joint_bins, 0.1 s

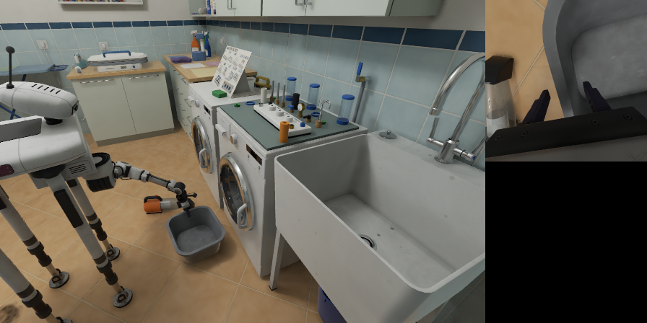R joints -76 67 120 105 -54 -66 -38, 637 102 142, 9 -1 -100, -9 -100 1, 64. Torso joints 184. Base. Camera 285 -1097 1307, 48 70 -53, 82 -57 -1

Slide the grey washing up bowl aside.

128 127 128 127 129 129 128 149 128 128 128 128
